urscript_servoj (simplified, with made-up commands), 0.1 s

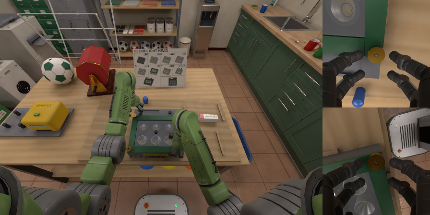R joints -22 -45 80 79 117 152 -29, 359 -85 124, 0 0 -100, -98 21 0, 40, tips 18 -28 146, 18 29 146, -18 28 146, -18 -28 147. L joints -4 12 51 46 126 140 42, 582 166 123, 0 0 -100, -4 100 0, 40, tips 18 28 146, 18 -28 146, -18 -27 146, -18 28 146. Torso joints 793. Base. Head 0 52. Camera 109 0 773, 62 0 -79, 0 -100 0
right: servoj([-0.3853, -0.7904, 1.3995, 1.3848, 2.0369, 2.6516, -0.5059])
right: rq_move(174)
right: set_thumb([0.018, -0.028, 0.146])
right: set_index([0.018, 0.029, 0.146])
right: set_middle([-0.018, 0.028, 0.146])
right: set_ring([-0.018, -0.028, 0.147])
left: servoj([-0.0632, 0.2066, 0.8922, 0.8066, 2.1985, 2.4475, 0.7319])
left: rq_move(174)
left: set_thumb([0.018, 0.028, 0.146])
left: set_index([0.018, -0.028, 0.146])
left: set_middle([-0.018, -0.027, 0.146])
left: set_ring([-0.018, 0.028, 0.146])
set_torso([0.793])
set_base([0.000, 0.000, 0.0000])
set_head([0.0016, 0.9013])

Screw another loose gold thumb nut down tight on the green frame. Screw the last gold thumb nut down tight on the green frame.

right: servoj([-0.3817, -0.8202, 1.4777, 1.3525, 1.9996, 2.6944, -0.5463])
right: rq_move(175)
right: set_thumb([0.018, -0.027, 0.146])
right: set_index([0.018, 0.028, 0.146])
left: servoj([-0.0631, 0.1949, 0.9494, 0.7880, 2.1576, 2.5020, 0.6908])
left: set_middle([-0.018, -0.028, 0.147])
left: set_ring([-0.018, 0.027, 0.146])
set_base([0.000, 0.000, -0.0002])
